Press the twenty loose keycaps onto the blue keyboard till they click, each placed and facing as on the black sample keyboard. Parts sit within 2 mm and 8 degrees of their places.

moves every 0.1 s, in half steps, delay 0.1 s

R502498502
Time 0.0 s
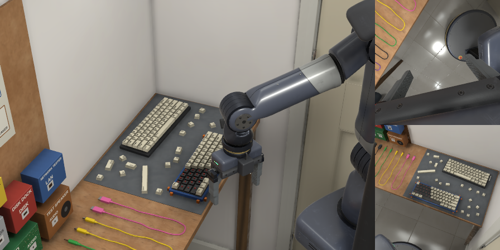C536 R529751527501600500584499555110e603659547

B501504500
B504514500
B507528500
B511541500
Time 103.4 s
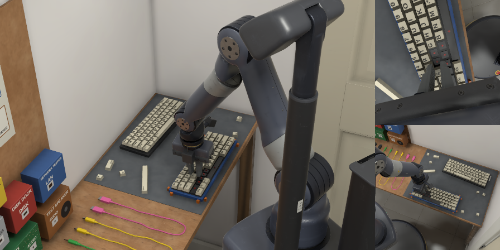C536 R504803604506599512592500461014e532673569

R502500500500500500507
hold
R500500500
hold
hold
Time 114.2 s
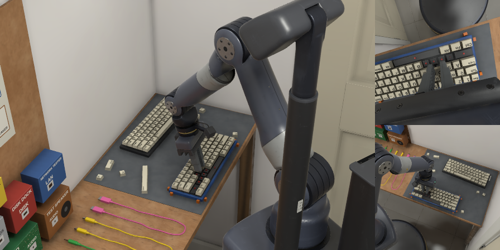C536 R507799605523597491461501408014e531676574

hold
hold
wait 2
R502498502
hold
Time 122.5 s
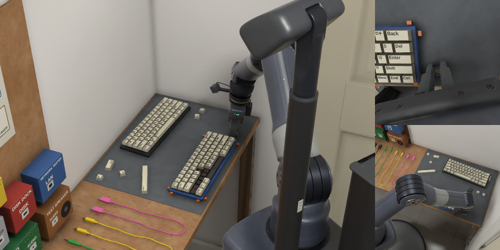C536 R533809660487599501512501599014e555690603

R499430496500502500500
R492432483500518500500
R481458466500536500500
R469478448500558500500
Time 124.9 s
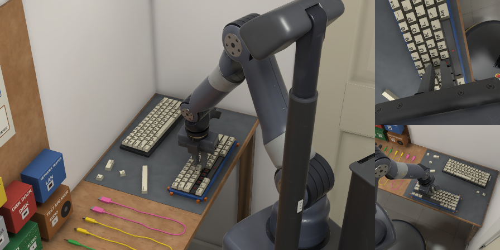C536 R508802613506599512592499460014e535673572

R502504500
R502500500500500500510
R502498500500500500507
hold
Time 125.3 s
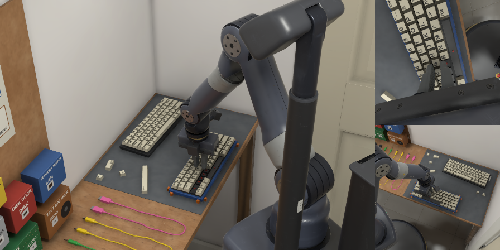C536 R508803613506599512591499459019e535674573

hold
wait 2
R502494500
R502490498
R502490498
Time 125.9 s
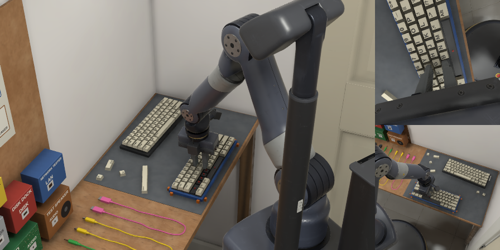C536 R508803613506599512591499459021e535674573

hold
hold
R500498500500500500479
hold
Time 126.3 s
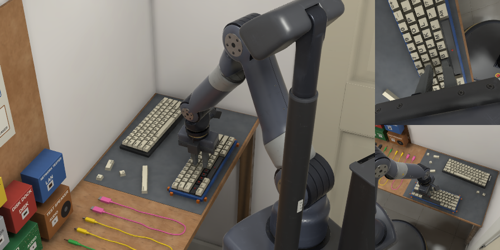C536 R508802612506599512591499459021e535673572

hold
R502500500
hold
hold
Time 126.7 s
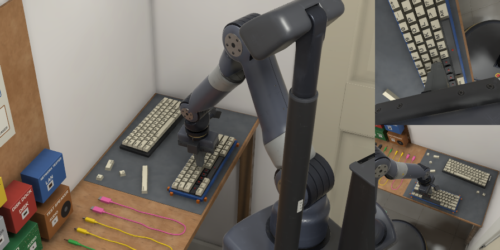C536 R508802612506599512591499459000e535673572

R502500500
R502506500
R502512500
R502522500
R502526500
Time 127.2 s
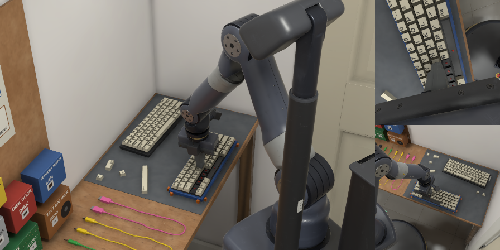C536 R508803613506599512591499459000e535674573

R502524500
hold
R502524500
hold
R502520500500500500540
R502504500500500500540
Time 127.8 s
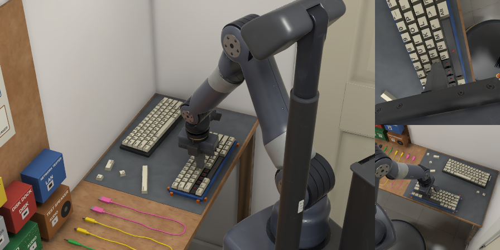C536 R508804612506599512591500460000e534674574

R496484501500496498540
R473466506502480498540
R441458510504458499534
R401472517504430499500
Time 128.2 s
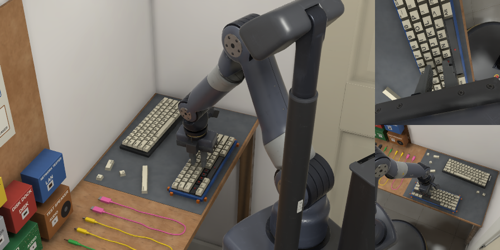C536 R505800613506599513594499465026e535673571

R374490521504412501500
R362500522504404501500
R361500520506402501500
R361502520506402503500
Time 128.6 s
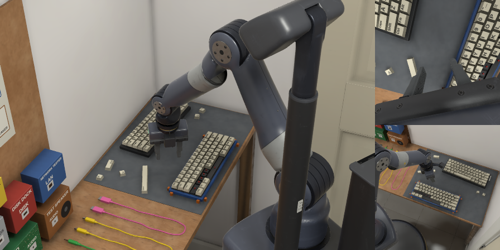C536 R480797617496599516597499525051e526677571

R363508518505402505500
R367520518503406506500
R375530515503410506500
R407532510503430506500
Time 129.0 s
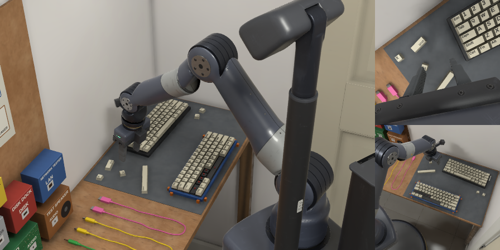C536 R450799621484598512555499583051e513690576

R439528508501452506500
R472518504501478504500
R494510501500494502500
R500504500
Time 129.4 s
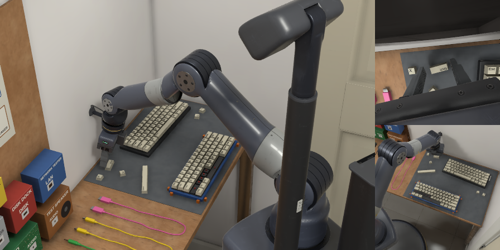C536 R435805622478597505521500598051e506701580

hold
hold
hold
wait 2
R504496499
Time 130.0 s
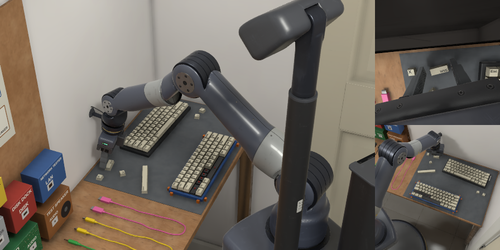C536 R435806622477597505521500598051e506702580

hold
hold
hold
R504508497
R504518497500500500484
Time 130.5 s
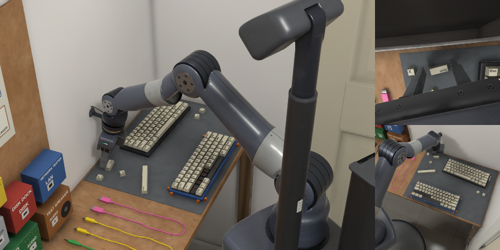C536 R435806623477597505521500598051e506702580

R502514498
hold
hold
hold
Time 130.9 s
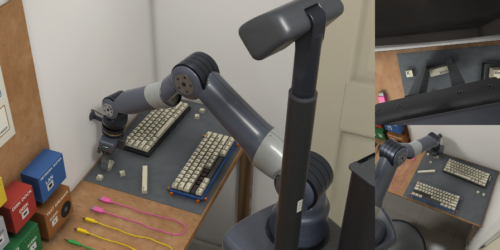C536 R435809622477597505521500598038e505703581

hold
R502480500500500502496
R506462499500502502500
R517454494500520500500
R533456488500544500500
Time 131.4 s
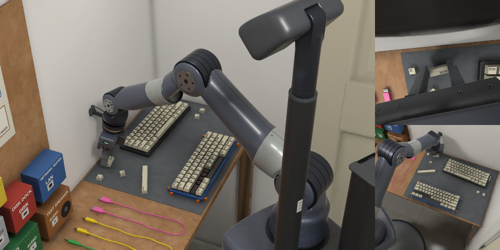C536 R436804622477597506523500597038e506701580

R552460481500570500500
R570466477500590500500
R577476472500600500500
R577486472498600500500
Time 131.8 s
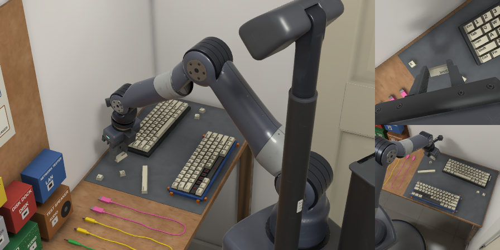C536 R447796618483597517571500570038e512689573

R581492469498602498500
R580496467500602498500
R578500467500602500500
R580500465500604500500
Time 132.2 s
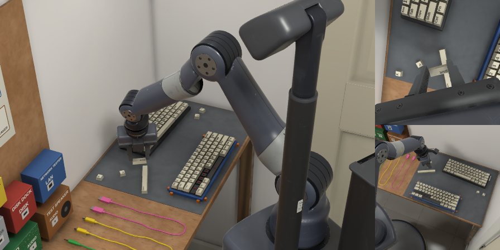C536 R464795611500597524600499503038e517681567

R582498463500604500500
R580498461500602500500
R578500461500602500500
R576500462500602500500
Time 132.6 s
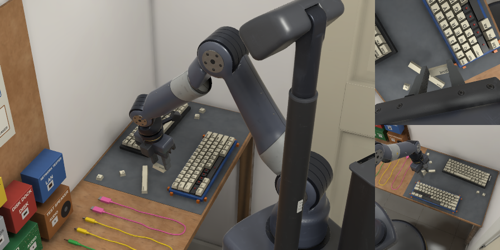C536 R481795603517597518574500432038e521677564

R573498460500600500500
R571498458500598500500
R569502460500596500500
R564506463500590500500
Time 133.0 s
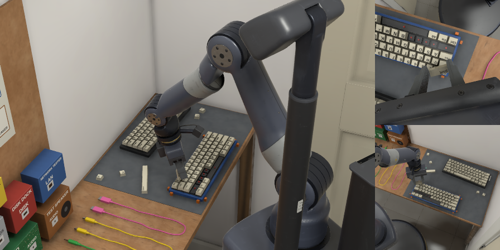C536 R497795595524597502508500400038e526674564

R549516471500572500500
R532522480500548500500
R517520490500524500500
R506512497
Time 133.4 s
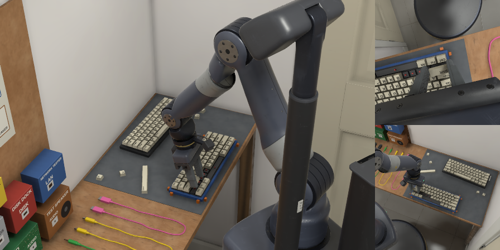C536 R506799589523597491461500408038e530672566

hold
hold
R502500500
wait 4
R500500500
hold
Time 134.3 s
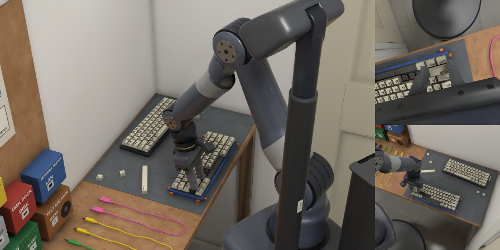C536 R506800589523597491461501408038e530673566

hold
hold
R502508502
R500514502500498500500
R500514500
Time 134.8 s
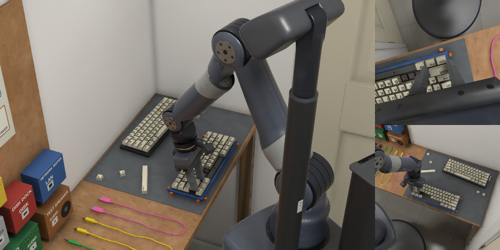C536 R506801589523597491461500408038e529674567

R500508500
hold
R502500500500500500510
R502500500500500500507
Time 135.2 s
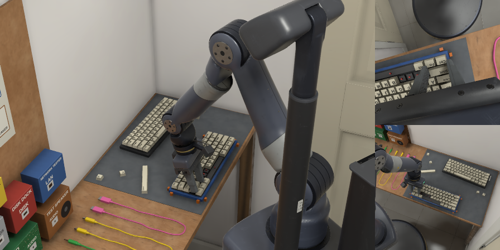C536 R506803589523597491462501408038e528675568

hold
R502498500
hold
hold
hold
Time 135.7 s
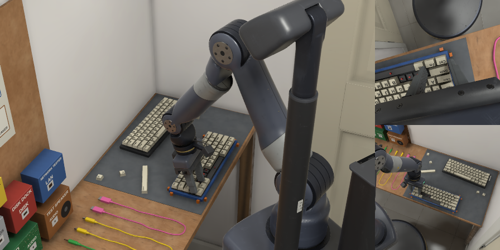C536 R506803589523597491462501408045e528675568

R502494500501500504500
R502490500503500510500
R502490500506500513500
R502494500506500513500
R502498500503500510500
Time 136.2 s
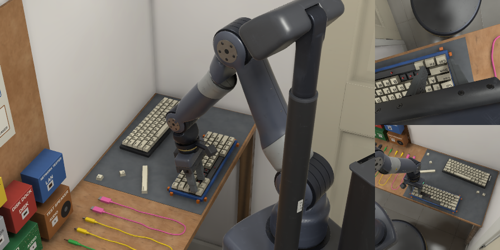C536 R506802589517598493462500408045e531673566

hold
hold
R500498500500500500460
R502498500500500500460
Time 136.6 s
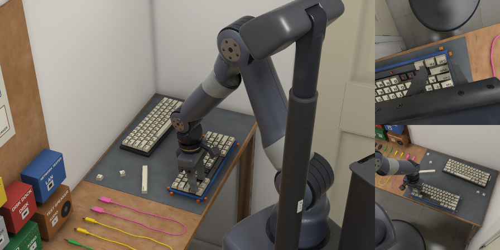C536 R506802589513599495462500408045e532672566

R502500500500500500460
hold
hold
hold
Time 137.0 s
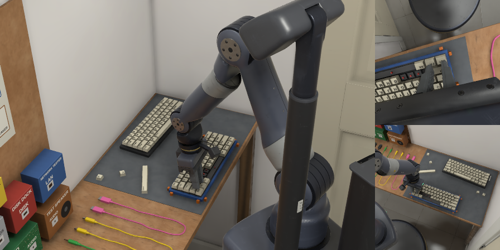C536 R506802589513599494462500408014e532672566

hold
hold
hold
R502506500
R502514500
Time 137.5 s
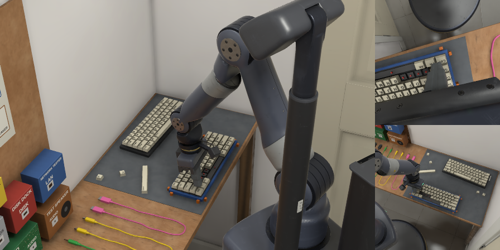C536 R506802589513599494462500408000e532672566

R502522500
R502524500
R500524500
hold
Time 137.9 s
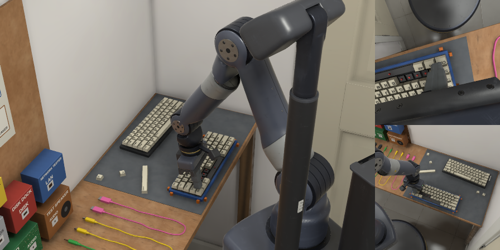C536 R506804589513599495462500408000e531673567

hold
R502502500500500500528
R503482506500498500500
R504466528500490498500
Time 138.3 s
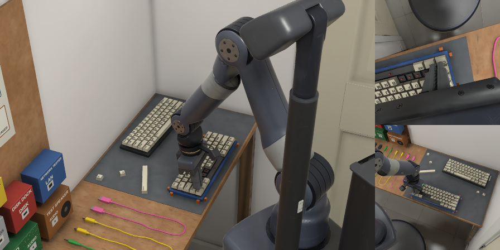C536 R506803589513599495462500408008e531673566

R505458554500480498500
R508474588500468498500
R509490616499456496500
R511500626499452496500
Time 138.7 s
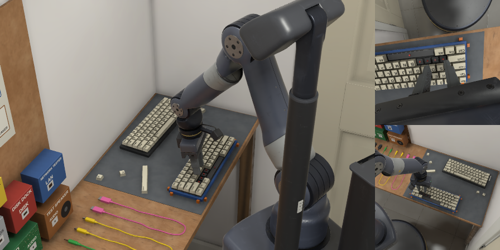C536 R507797604515599497480500402028e535672569

R511500630499452496500
R511498626501454496500
R509498626501452496500
R509500626502452498500
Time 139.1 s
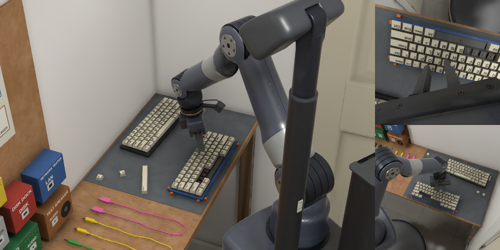C536 R508797632518598502516499401028e534679581

R508500624502452498500
R509498626504452497500
R507500626504452497500
R506504624504452497500
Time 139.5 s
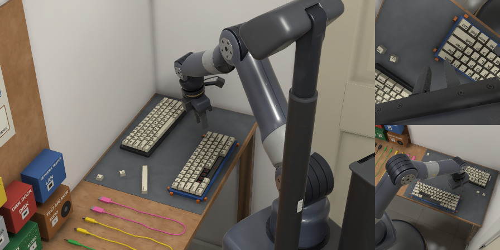C536 R510797659518598509549499413028e534689594

R506510624504452497500
R506520620504454497500
R505530612504456497500
R504532588504466499500
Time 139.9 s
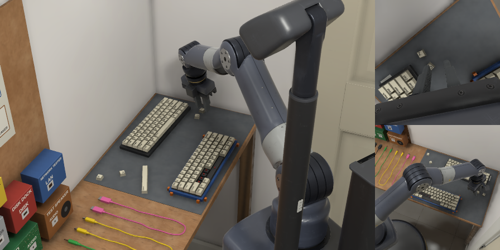C536 R511800686515597516576499435028e535704606

R501528556504478499500
R499520526502488500500
R499512508
R500504500
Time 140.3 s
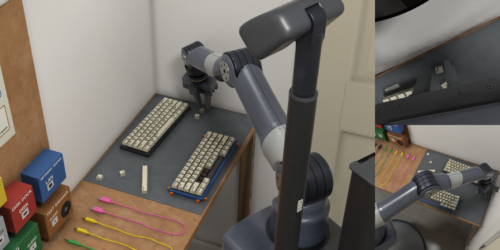C536 R511805697513597519585499447028e535718614

hold
hold
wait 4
R499498496
hold
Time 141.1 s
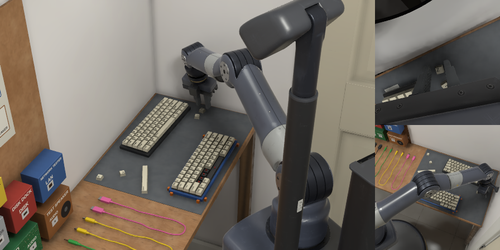C536 R511806697513597520585499447028e535718614

hold
hold
R502508500
R502516500500500500484
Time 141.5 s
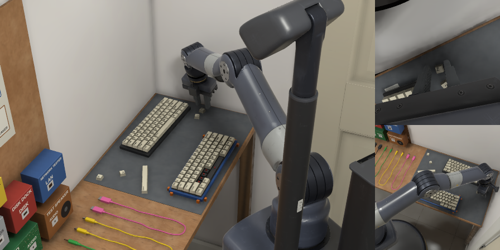C536 R510806697513597520585499447028e535718614

R502512500
hold
R502498498
R502498498502500502496
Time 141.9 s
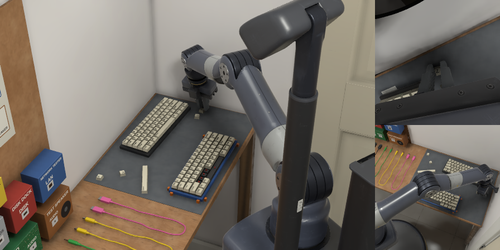C536 R511808697513597520585499447014e535719614

hold
hold
hold
R502482500
R501464494500498500500
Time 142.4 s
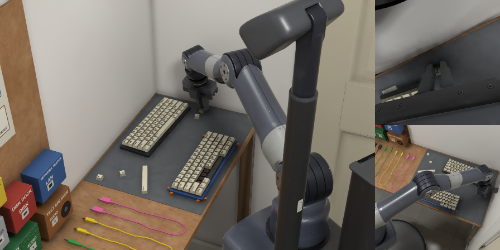C536 R511808697513597520585500447014e535719614

R498454472500486500500
R496454442500472500500
R494460408500454500500
R490466380498440498500
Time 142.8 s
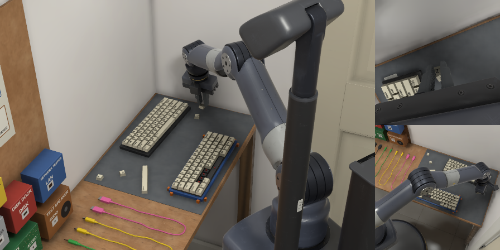C536 R510800691510597522590500456014e536707609

R491476370498434498500
R490486366498432500500
R492494364498432500500
R490498364500432500500
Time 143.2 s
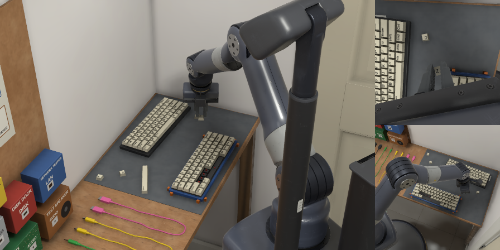C536 R508795664500597524600500502014e539685593

R490500364500432500500
R492500362498432500500
R492500362498432498500
R492500364498434498500
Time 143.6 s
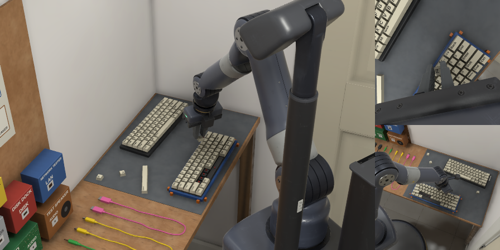C536 R506795635488597521586500551014e542673578

R493504370498436500500
R494510376498440500500
R495518404498452500500
R497524436498468500500
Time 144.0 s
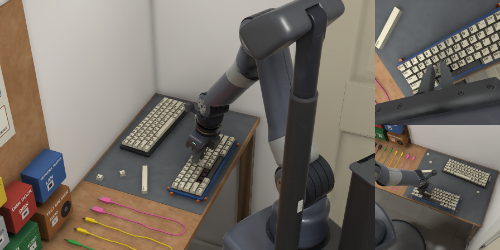C536 R505796607480597513553499585014e544667566

R498522468498484500500
R499512492
R502506500
hold
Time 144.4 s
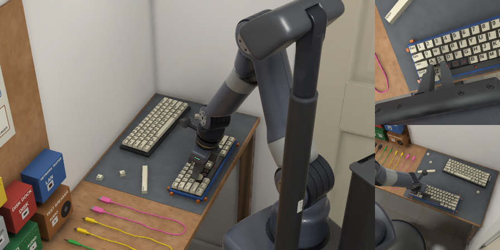C536 R504800598478597509539500592014e542668566

hold
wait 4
R500500502
hold
hold
